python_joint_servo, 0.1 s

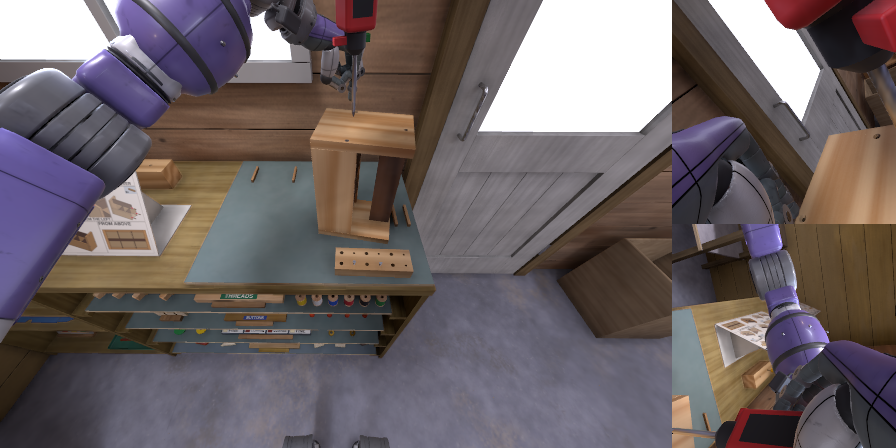R joints 148 37 -87 89 124 -60 -64, 531 -21 493, 64 17 -75, -29 96 -2, 36, tips 12 19 124, 22 69 125, 4 71 125, -12 72 121. L joints 113 18 -62 61 92 -64 -21, 655 -25 331, 13 -23 -97, -49 83 -26, 0, tips 21 -44 80, 18 -45 123, 6 -43 75, -10 -41 66. Torso joints 440. Base. Head 1 49. Camera 161 1 500, 66 1 -75, 1 -100 0
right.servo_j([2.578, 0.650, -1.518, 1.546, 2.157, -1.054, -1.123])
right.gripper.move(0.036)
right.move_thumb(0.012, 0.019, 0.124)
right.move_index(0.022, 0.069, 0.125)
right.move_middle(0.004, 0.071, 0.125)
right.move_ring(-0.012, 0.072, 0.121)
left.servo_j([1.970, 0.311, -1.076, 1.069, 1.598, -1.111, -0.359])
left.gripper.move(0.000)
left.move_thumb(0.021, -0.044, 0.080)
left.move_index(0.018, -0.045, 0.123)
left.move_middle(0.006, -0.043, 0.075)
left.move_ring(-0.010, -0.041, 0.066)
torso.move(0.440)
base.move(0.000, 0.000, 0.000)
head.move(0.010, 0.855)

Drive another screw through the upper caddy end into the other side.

right.servo_j([2.578, 0.652, -1.519, 1.552, 2.155, -1.051, -1.121])
right.gripper.move(0.021)
right.move_thumb(0.013, 0.057, 0.111)
right.move_index(0.021, 0.049, 0.118)
right.move_middle(0.004, 0.060, 0.121)
right.move_ring(-0.012, 0.067, 0.120)
left.servo_j([1.969, 0.311, -1.076, 1.069, 1.598, -1.111, -0.360])
left.move_thumb(0.022, -0.044, 0.080)
left.move_index(0.018, -0.046, 0.124)
